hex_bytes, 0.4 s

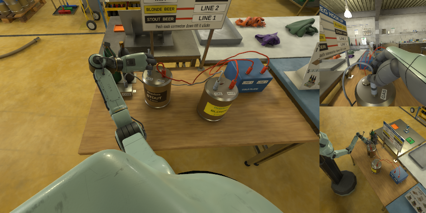R -56 484 640, 45 64 62, 89 -40 -23, 9, tips 20 44 148, 30 72 149, 8 72 149, -13 49 79. Base. Head 49 54. Camera 798, 0 81 59, 100 0 0

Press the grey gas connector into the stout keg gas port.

8008008008067F9806EDB7FC7C08158037CB80B8037D6815800802811800800800800800
